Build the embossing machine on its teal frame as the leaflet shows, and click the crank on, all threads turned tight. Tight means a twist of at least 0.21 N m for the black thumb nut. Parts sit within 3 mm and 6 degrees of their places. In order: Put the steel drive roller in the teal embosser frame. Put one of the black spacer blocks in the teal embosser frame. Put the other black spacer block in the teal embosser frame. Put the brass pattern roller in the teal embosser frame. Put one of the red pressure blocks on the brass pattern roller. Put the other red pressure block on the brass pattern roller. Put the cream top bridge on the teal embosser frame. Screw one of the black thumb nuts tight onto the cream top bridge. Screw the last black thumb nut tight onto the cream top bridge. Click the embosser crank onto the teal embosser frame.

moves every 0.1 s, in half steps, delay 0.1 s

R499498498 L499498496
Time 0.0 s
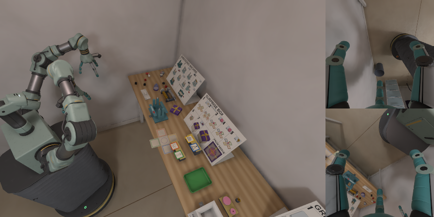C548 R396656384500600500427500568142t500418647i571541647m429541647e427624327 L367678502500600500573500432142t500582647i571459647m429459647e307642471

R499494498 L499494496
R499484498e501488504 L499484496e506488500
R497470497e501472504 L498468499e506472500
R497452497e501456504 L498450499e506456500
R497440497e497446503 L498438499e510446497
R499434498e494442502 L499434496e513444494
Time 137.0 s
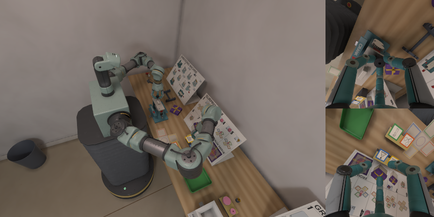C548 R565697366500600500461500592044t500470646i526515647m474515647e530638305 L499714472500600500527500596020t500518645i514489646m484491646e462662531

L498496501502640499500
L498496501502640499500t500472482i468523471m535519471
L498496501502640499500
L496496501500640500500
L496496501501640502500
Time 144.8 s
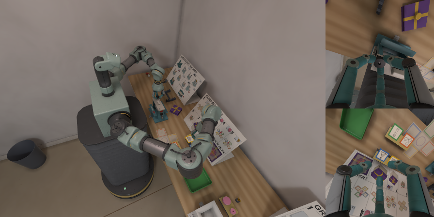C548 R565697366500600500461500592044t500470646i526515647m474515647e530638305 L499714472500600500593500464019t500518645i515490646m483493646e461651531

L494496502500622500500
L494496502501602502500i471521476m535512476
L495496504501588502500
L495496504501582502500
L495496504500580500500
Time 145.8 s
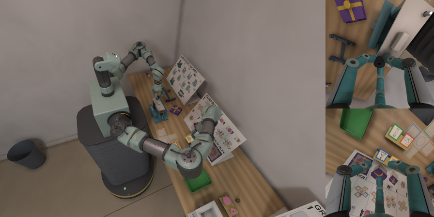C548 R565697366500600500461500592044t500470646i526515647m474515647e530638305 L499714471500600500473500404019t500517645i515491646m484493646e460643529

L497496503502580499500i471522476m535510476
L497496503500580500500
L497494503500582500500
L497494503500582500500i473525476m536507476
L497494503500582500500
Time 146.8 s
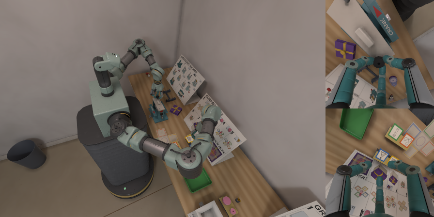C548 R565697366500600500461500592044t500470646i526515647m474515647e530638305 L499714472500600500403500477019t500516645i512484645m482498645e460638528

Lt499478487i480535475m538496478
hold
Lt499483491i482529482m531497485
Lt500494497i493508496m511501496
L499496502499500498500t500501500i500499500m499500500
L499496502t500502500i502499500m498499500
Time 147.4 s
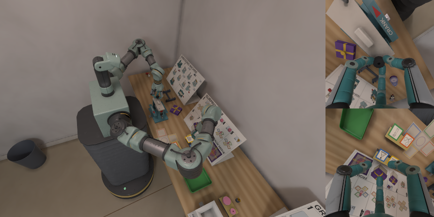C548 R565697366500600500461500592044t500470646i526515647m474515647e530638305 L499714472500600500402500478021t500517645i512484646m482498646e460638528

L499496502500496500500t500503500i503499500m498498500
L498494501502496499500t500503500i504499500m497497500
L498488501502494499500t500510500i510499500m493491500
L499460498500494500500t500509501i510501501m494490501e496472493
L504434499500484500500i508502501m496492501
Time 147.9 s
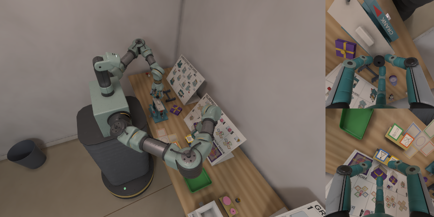C548 R565697366500600500461500592044t500470646i526515647m474515647e530638305 L499714472501600501403501476031t500523646i517482646m478494646e460637528

L516430499500452500500m499495501
L531448499499414498500i502501500
L542472500499386498500i501501500
L548488501499376498500
L548496501500374500500
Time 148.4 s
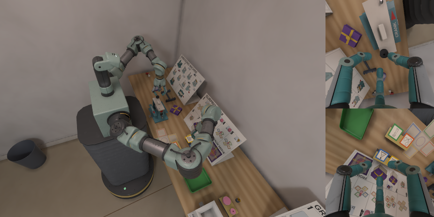C548 R565697366500600500461500592044t500470646i526515647m474515647e530638305 L503703472501600501421501439043t500530646i525485647m474486647e460631526

L548500499499374498500
L546498499499374498500
L546498499499376498500
L546498499499376498500
L548500499499374498500
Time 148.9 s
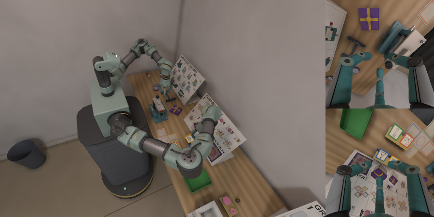C548 R565697366500600500461500592044t500470646i526515647m474515647e530638305 L515702472500600501511501401043t500530646i526485647m474486647e468635522

L546500499499374498500
L546500501499374498500
L546498501499376498500
L546498499499374498500
L548498499499374498500
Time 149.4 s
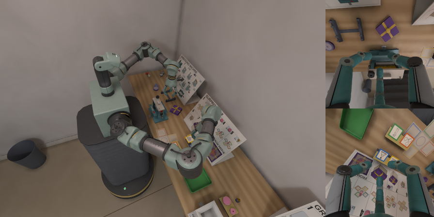C548 R565697366500600500461500592044t500470646i526515647m474515647e530638305 L525703471500600500582500442043t500530646i526485647m474486647e473639519

L548498499499374498500
L546498501499374498500
L546498501499374498500
L546500499500374500500
L546500499500376500500
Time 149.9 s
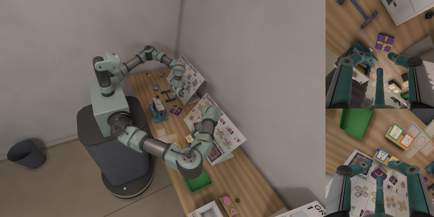C548 R565697366500600500461500592044t500470646i526515647m474515647e530638305 L536703471501600500595499531043t500530646i526485647m474486647e479643514

L546500499499376498500
L546498501499376498500
L546498501499374498500
L546498501499374498500
L546498499499374498500
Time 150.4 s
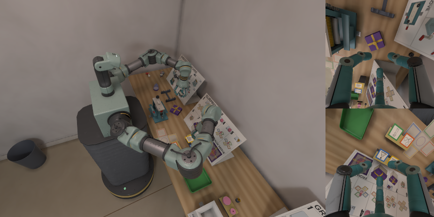C548 R565697366500600500461500592044t500470646i526515647m474515647e530638305 L546703471500600500532500595043t500530646i526485647m474486647e486647507

L546498499499378498500
L539498499500390500500
L534498501500408500500
L519498501500440500500
hold
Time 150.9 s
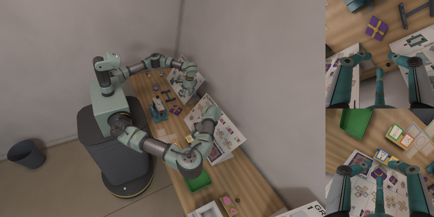C548 R565697366500600500461500592044t500470646i526515647m474515647e530638305 L557703471500600500444500583043t500530646i526485647m474486647e492650498

hold
hold
hold
hold
L497498503
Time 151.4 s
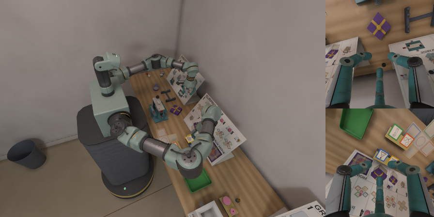C548 R565697366500600500461500592044t500470646i526515647m474515647e530638305 L558703471500600500438500579043t500530646i526485647m474486647e492650498

L495498506 B500500498
L494498508499498498500 B500500497
L491498511 B500500495
L489496514500496500500 B500500494
L488496516 B499500493
L487496518500496500500 B499500492
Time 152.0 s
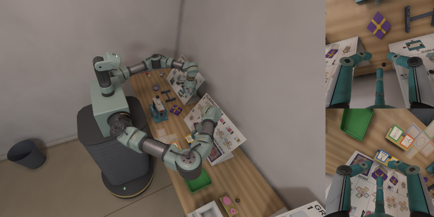C548 R565697364500600500462500593044t500470646i526515647m474515647e528638303 L558703471500600500438500579043t500530646i526485647m474486647e493650499

L485498521500496500500 B499499490
L484498523500494500500 B500499489
L485498525500494500500 B500499488
L484498530500494500500 B500500487
L481498535500494500500 B499500485
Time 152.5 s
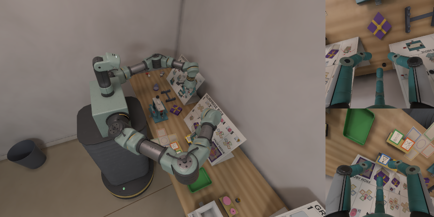C548 R563697359500600500466500594044t500470646i526515647m474515647e524638299 L558703470500600500438500579043t500530646i526485647m474486647e494650501

L478498538500492500500 B499500484
L476496538500492500500 B499500483
L476496540500492500500 B499499482
L477498542500492500500 B499499481
L476498545500490500500 B499499481
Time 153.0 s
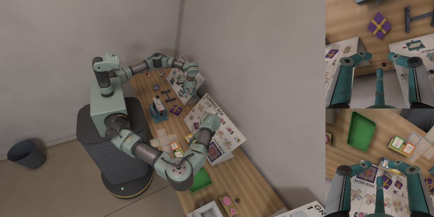C548 R560697351500600500471500596044t500470646i526515647m474515647e518638292 L558703470500600500439500579043t500530646i526485647m474486647e495650503

L474498545500490500500 B499500480
L473498550500490500500 B499500478
L471498550500490500500 B499499477
L470498553500490500500 B499499477
L470498553500488500500 B498499477
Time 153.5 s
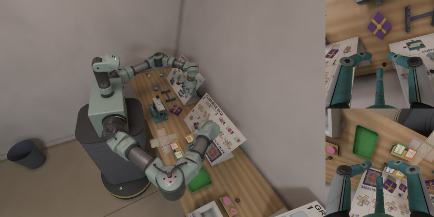C548 R556697340500600500479500598044t500470646i526515647m474515647e509638285 L558703470500600500438500579043t500530646i526485647m474486647e497651506

L470496555500488500500 B498500476
L469496557500488500500 B498499475
L467496558500488500500 B499499474
L467498560500488500500 B499499474
L469498557500488500500 B499500474
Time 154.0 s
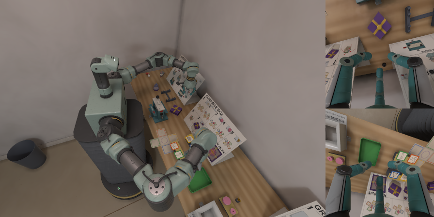C548 R550697330500600500486500599044t500470646i526515647m474515647e501638279 L558703470500600500438500579043t500530646i526485647m474486647e498651508

L469498559500488500500 B499499473
L467498560500488500500 B499499473
L466498562500488500500 B498499473
L466498560500488500500 B498500473
L466498562500488500500 B498499473
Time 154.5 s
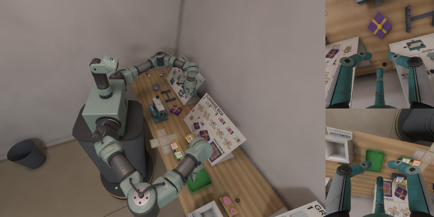C548 R543697318500600500495500600044t500470646i526515647m474515647e489638272 L558703470500600500438500579043t500530646i526485647m474486647e500652511

L466496562500488500500 B499499473
L468498561500488500500 B499499473
L467498560500486500500 B499500473
L467498560500486500500 B498499473
L467496560500486500500 B498499473
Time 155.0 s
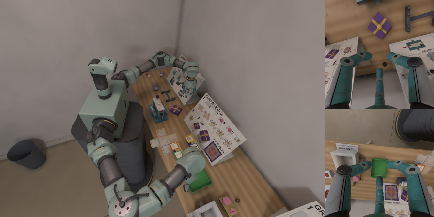C548 R533697306500600500506500600044t500470646i526515647m474515647e473638265 L558703470501600500438500579043t500530646i526485647m474486647e502653513

L467496558500488500500 B499499474
L468496555500488500500 B499500475
L471500557500490500500 B499499475
L473500556500490500500 B498499475
L470498555500490500500 B499499476
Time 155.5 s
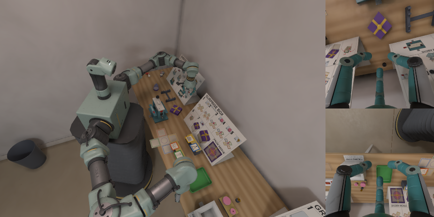C548 R525697297500600500514500599044t500470646i526515647m474515647e463638262 L558703470501600500438500579043t500530646i526485647m474486647e503653514

L469496551502488499500 B499500477
L471496550502488499500 B499499477
L475498549500490500500 B498499478
L474498547500490500500 B499499479
L474496545500490500500 B499500480
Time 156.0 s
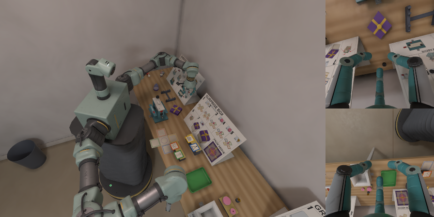C548 R516697288500600500522500598044t500470646i526515647m474515647e451638258 L558703470501600500438500579043t500530646i526485647m474486647e504654515

L476498545500490500500 B499500481
L479498542501492502500 B499500482
L478498540500492500500 B499499483
L479498535500492500500 B499499484
L480498533 B499499485
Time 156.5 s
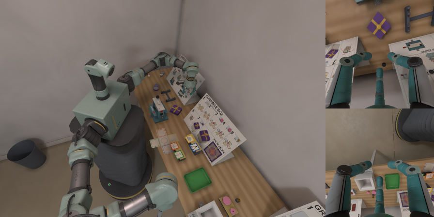C548 R508697282500600500528500596044t500470646i526515647m474515647e442638257 L558703470501600500438500579043t500530646i526485647m474486647e504655515

L482496530500494500500 B500500486
L486496529500494500500 B500500487
L486498525500494500500 B499500488
L488498522500496500500 B499500490
L487496520500496500500 B499500491
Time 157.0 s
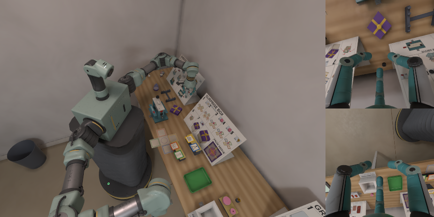C548 R502697278500600500533500594044t500470646i526515647m474515647e434638256 L558703470501600500438500579043t500530646i526485647m474486647e504656515

L489496518 B500500493
L490498515500496500500 B500499493
L491498511 B500499495
L494498508 B500500496
hold
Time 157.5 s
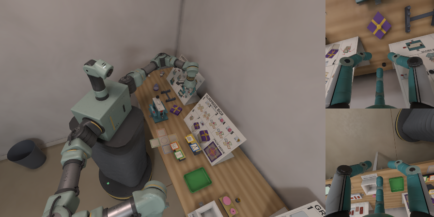C548 R499697276500600500535500594044t500470646i526515647m474515647e431638255 L558703470501600500438500579043t500530646i526485647m474486647e504657516

hold
L497498503
hold
hold
hold
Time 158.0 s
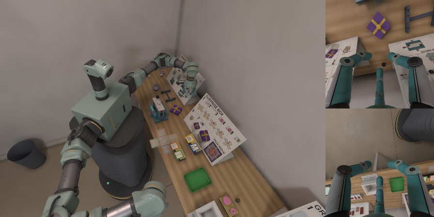C548 R498697276500600500536500593044t500470646i526515647m474515647e431638255 L558703471501600500438500579043t500530646i526485647m474486647e504657516

L516516506500488500500
L537538512502476501500
L558558519502464501500
L564564521502462501500
L566564520500462500500
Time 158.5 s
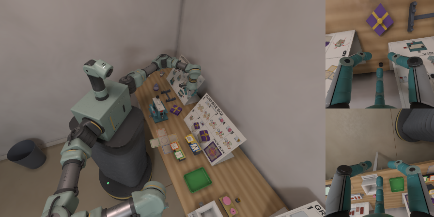C548 R498697276500600500536500593044t500470646i526515647m474515647e431638255 L564710473500600501428499569043t500530646i526485647m474486647e507658514

L565560516500468500500
L561550509498476499500
L559542502498486499500
L557534496495492497500
L556532492494496495500
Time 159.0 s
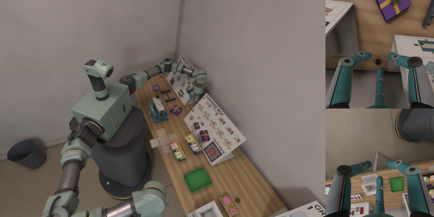C548 R498697276500600500536500593044t500470646i526515647m474515647e431638255 L578722475499600500416499554043t500530646i526485647m474486647e514662507

L555530490494498495500
L554532493494498495500
L549530496497492497500
L542530507501484498500
L527526515508476498500
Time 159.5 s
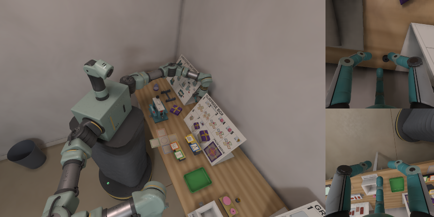C548 R498697276500600500536500593044t500470646i526515647m474515647e431638255 L591730474501600496414503551043t500530646i526485647m474486647e522666498

L515524523512470499500
L504522528515466500500
L503520530515464502500
L503518530515464502500
L502518529513466502500
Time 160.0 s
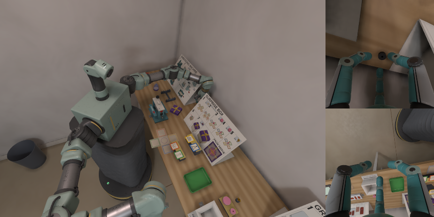C548 R498697276500600500536500593044t500470646i526515647m474515647e431638255 L594736480500600506404498527043t500530646i526485647m474486647e525669492

L499512519509476502500
hold
hold
hold
hold
L498496501
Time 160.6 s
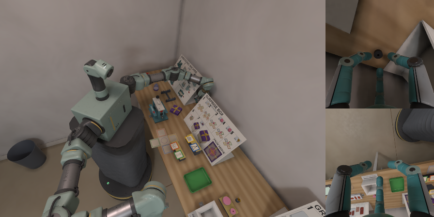C548 R498697276500600500536500593044t500470646i526515647m474515647e431638255 L594738483498600510401497517043t500530646i526485647m474486647e526670491

L498500501
L500518500501500498500
L502538499
L502550499
L502546499
L498530499
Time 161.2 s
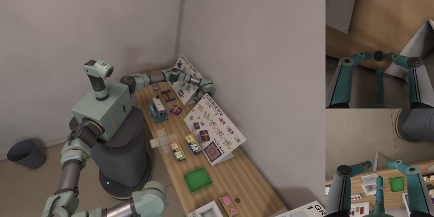C548 R498697276500600500536500593044t500470646i526515647m474515647e431638255 L595744483499599510401497516043t500530646i526485647m474486647e527674489

hold
L496500501
hold
hold
hold
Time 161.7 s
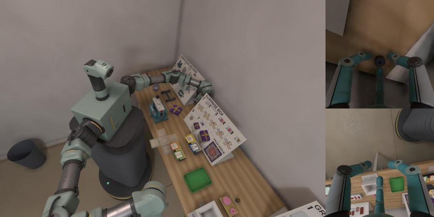C548 R498697276500600500536500593044t500470646i526515647m474515647e431638255 L595747483499599510401498516043t500530646i526485647m474486647e527675489

hold
L497496497
hold
Li501500500
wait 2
Lt500492500i492504500m508504500
Lt500488500i489506500m511506500
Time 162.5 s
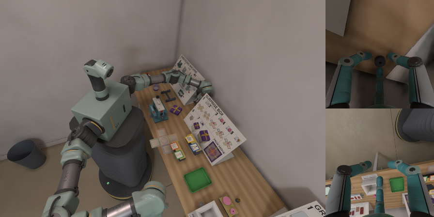C548 R498697276500600500536500593044t500470646i526515647m474515647e431638255 L595747483499599510401498517043t500529646i526485647m474486647e527675489

Lt500491500i492504500m508504500
Lt500492497i489506495m511507495
Lt500482491i477513486m523514485
Lt500474485i468518476m532519475
L496484499t500473484i469518476m532519475
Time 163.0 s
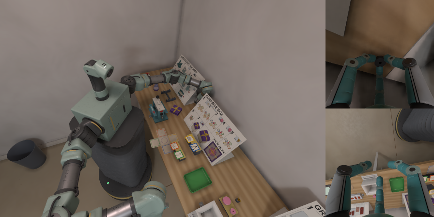C548 R498697276500600500536500593044t500470646i526515647m474515647e431638255 L595747483499599510401498517020t500519646i515491645m485491645e527675489

L496462499t500473483i469518476m532519475
L494442495498504499500t500472483i469519475
L495434489496512499500t500472483i468520474m532521474
L492442479491524498500t500472482m532521473
L490452472487534500500t500471482i467520473m533522472
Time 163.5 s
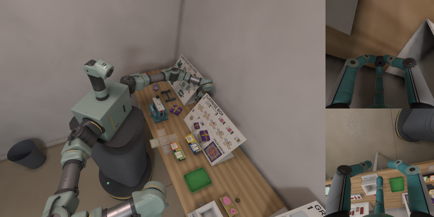C548 R498697276500600500536500593044t500470646i526515647m474515647e431638255 L595738481500600508403499522019t500518645i515491645m485490645e526670492

L488462466483542499500
L485466463481546499500
L475464470485540498500
L459460481492530500500
L440456495499518502500
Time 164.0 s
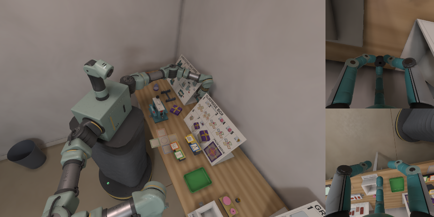C548 R498697276500600500536500593044t500470646i526515647m474515647e431638255 L591730474502600497413503550019t500518645i515491645m485490645e522667497

L430454504505510503500
L425454507507504502500
L425454507507504502500t500471481i467521472m532523472
L423450502505510503500
L421442494503520503500
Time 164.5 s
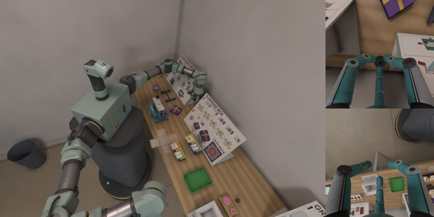C548 R498697276500600500536500593044t500470646i526515647m474515647e431638255 L578722475501600500416501554019t500518645i515491645m485491645e515663506

L418434482501528502500
L416428477500536500500
L419428474498538501500
L426434474498536501500i468521473
L444450479498528501500
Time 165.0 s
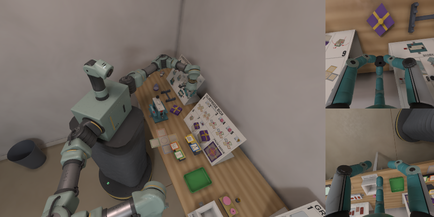C548 R498697276500600500536500593044t500470646i526515647m474515647e431638255 L561708471501600501431500572019t500518645i515491645m485491645e506659514

L467470487
hold
hold
L498498501
hold
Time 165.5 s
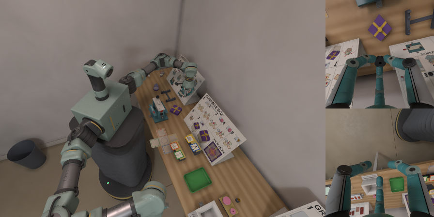C548 R498697276500600500536500593044t500470646i526515647m474515647e431638255 L555703469501600500438500578019t500518645i515491645m485491645e504657516

hold
L499496496500502500500i469522473m532523472 B500500501
L500496494 B500500503
L503498489 B500500505
L505498488500502500500 B500500506
L506498484500504500500 B500501507
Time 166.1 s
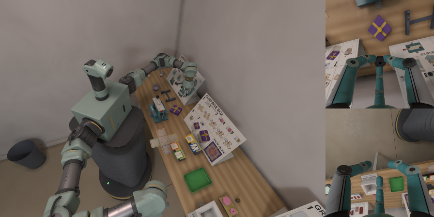C548 R499697277500600500535500594044t500470646i526515647m474515647e432638256 L555703469501600500438500578019t500518645i515491645m485491645e503657516

L507496481e518488484 B500501509
L508498477500504500500e523490481 B500501510
L511498474500506500500 B501500512
L512496469 B501500513
L513496467499508498500 B500500515
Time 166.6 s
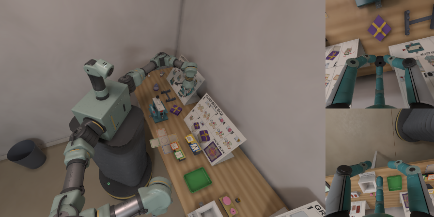C548 R504697280500600500532500595044t500470646i526515647m474515647e436638256 L555703470500600500438500578019t500518645i515491645m485491645e503656516

L515496464499508498500 B500501515
L514498463499508498500t500470481m531524473 B500501517
L515498460500508500500 B501501518
L519498457500508500500 B500501519
L519496453500510500500 B501501520
